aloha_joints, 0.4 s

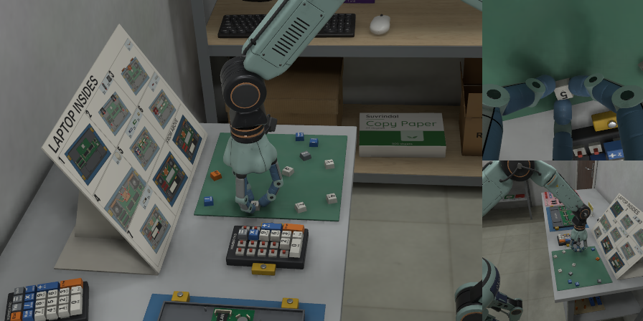R joints -11 42 91 -2 41 -118, 529 106 20, 0 0 -100, -65 76 0, 15, tips 0 -16 147, 13 7 146, -14 8 146. Torso joints 290. Base. Camera 338 1250 960, 14 -80 -59, -99 -12 -8
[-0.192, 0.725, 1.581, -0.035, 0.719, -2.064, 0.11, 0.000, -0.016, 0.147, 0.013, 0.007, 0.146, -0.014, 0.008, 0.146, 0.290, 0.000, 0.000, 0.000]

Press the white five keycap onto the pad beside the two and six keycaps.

[-0.192, 0.704, 1.582, -0.034, 0.739, -2.065, 0.00, 0.000, -0.014, 0.146, 0.011, 0.006, 0.145, -0.011, 0.006, 0.145, 0.290, 0.000, 0.000, 0.000]
